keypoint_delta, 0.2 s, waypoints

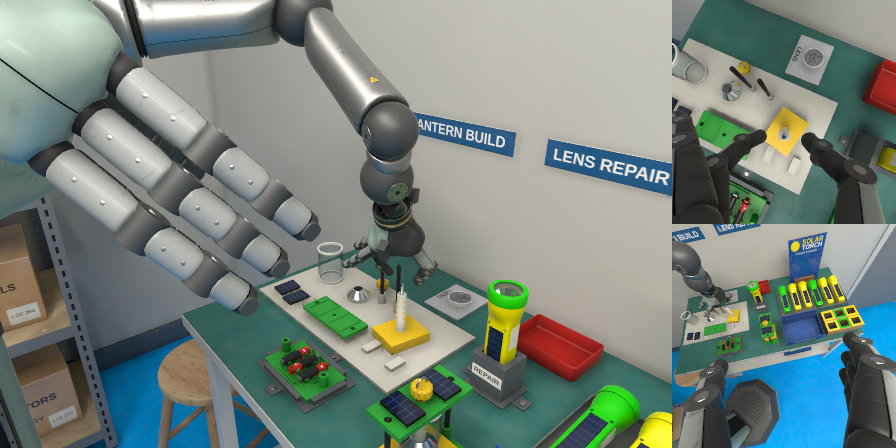R -74 103 272, 58 73 35, 48 3 -88, 126, tips 0 -75 145, 23 74 147, 0 74 147, -23 74 147. L 109 436 762, 18 90 40, 85 6 -52, 39, tips 0 29 145, 23 -101 131, 0 -28 147, -23 -101 131. Base. Camera 587, -1 41 91, 100 2 0

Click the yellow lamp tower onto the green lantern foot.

R500500500500500500500500500 L500511500495499503506500496t500496500i500497498m500505500r500498498 B500500500
